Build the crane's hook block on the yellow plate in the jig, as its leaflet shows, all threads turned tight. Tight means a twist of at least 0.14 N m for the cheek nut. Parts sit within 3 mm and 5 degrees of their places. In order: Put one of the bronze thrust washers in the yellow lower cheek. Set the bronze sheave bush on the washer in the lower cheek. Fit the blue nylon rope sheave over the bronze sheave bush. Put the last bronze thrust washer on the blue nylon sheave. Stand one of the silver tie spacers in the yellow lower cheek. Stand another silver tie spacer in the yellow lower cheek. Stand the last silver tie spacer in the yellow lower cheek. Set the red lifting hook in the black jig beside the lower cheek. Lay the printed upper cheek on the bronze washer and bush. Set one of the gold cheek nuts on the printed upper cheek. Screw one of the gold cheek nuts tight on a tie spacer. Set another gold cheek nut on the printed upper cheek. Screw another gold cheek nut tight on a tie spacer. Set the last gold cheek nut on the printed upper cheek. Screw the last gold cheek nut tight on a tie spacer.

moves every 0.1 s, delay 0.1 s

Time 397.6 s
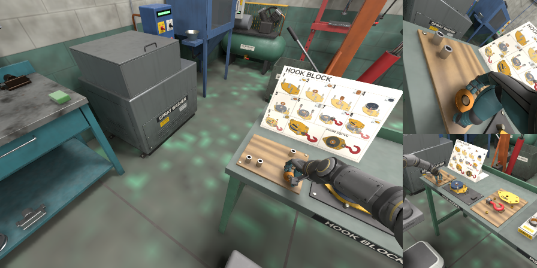C544 R584639336500600500508500600049t513508605i520569606m505570605e566551245

Rt500504500i500496500m500495500
Rt500504500i500495500m500495500
Rt500504500i500495500m500495500
Rt500501500i500499500m500499500
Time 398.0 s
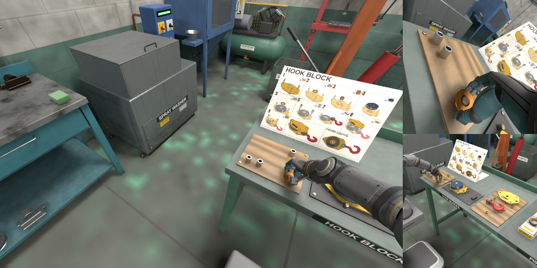C544 R584639336500600500508500600042t513510605i520565606m505565606e566551245

Rt500508499i500497499m500497499
Rt501515498i499494499m500494498
Rt501518497i499492499m500492498
Rt501516497m500492498
Rt501517497i499491499m500490498
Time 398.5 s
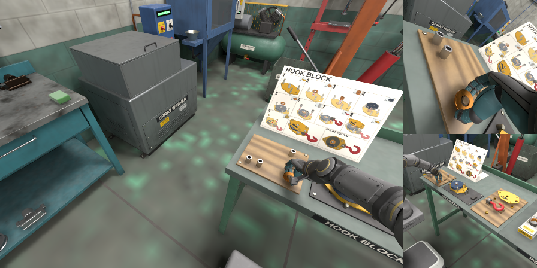C544 R584639336500600500508500600040t513512604i520565605m505564605e566551245

hold
hold
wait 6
R500494500
R500483500500502500500
